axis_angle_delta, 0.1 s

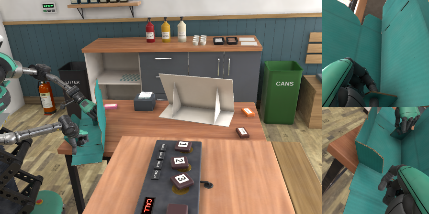R 465 -227 52, -1 -1 -100, 18 98 -1, 29, tips 16 16 107, 16 77 107, 6 44 75, -10 40 67, -21 39 60. L 537 90 34, 49 -1 -87, -36 91 -20, 0, tips 14 -35 106, 20 -49 106, 6 -46 61, -10 -43 56, -22 -42 51. Base. Camera 719 -1450 814, 11 90 -43, 99 -15 -5

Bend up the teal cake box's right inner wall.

right position: 2.1 -1.7 -0.6; rotation: 0.68 -0.04 0.74 6.7; gripper: 2.9; thumb: 0.0 0.0 0.0; index: 0.0 0.0 0.0; middle: 0.0 0.0 0.0; ring: 0.0 0.0 0.0; little: 0.0 0.0 0.0
left position: 0.3 0.5 -2.1; rotation: 0.16 0.99 0.03 1.2; thumb: 0.6 -1.3 -0.9; index: 0.4 1.8 -1.4; middle: 0.0 0.1 0.1; ring: 0.0 0.0 0.0; little: 0.1 0.0 0.0
base: 0.0 0.0 0.0
